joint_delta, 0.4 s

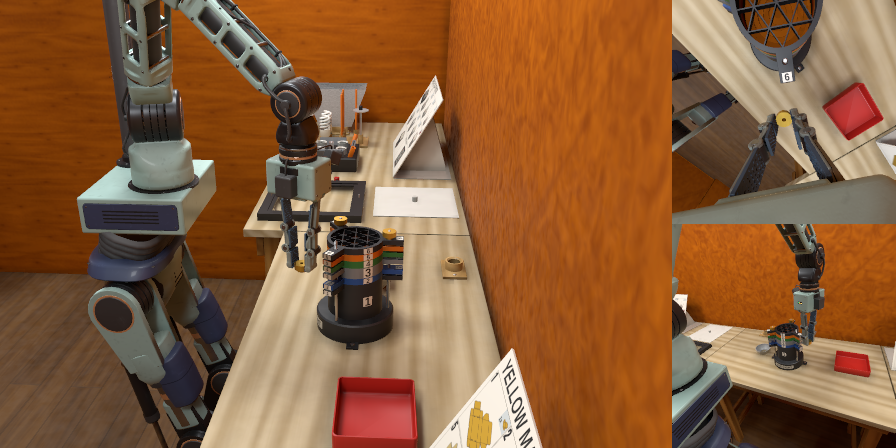R joints 75 27 44 115 -25 47 -83, 362 -270 208, 0 0 -100, 91 -41 0, 24. Torso joints 418. Base. Camera 505 -1315 718, -7 92 -39, 100 7 -1

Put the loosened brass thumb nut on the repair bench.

R392543339518517394875490
